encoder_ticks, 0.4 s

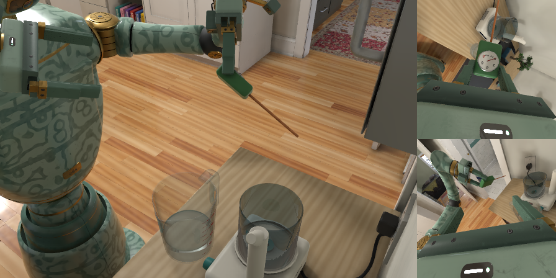R joints 97 41 -35 131 -123 86 28, 430 -57 377, 52 79 -33, 74 -61 -29, 110. L joints 94 33 -33 94 -140 131 39, 556 161 304, 33 -54 -77, 38 -67 64, 51. Torso joints 246. Camera 897 -380 642, -46 63 -62, 82 57 -2
3153,2509,1653,3535,650,3029,2364,110,3123,2426,1678,3120,452,3540,2486,51,246

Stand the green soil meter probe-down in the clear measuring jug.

3151,2510,1653,3536,650,3028,2364,110,3207,2335,1629,3015,471,3523,2711,41,247
